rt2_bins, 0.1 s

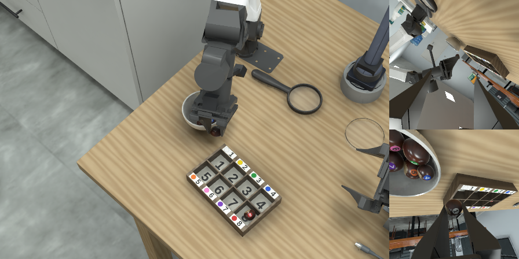R 339 -188 79, 51 22 -83, -33 94 5, 27. L 274 103 117, 3 -96 -27, 86 16 -48, 75. Camera 819 168 1093, -38 -34 -86, -60 80 -4

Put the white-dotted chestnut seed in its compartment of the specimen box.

0 135 135 124 127 125 141 170 128 128 128 128 128 128 0
